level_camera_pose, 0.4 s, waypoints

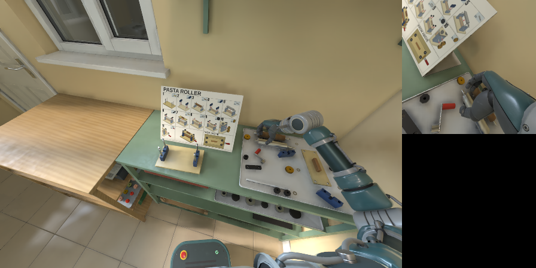R 310 512 428, -2 100 -1, -27 1 96, 45, tips 15 17 125, 24 77 125, 6 78 125, -10 40 66, -22 40 59. Base. Head -3 48. Camera 621, 0 75 66, 100 0 0
R577628357498600499473501596045t500500500i500500500m500500500r500500500l500500500 B500500500 E500500

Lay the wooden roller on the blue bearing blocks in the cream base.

R603634374501600499523501597045m500499500l500500499
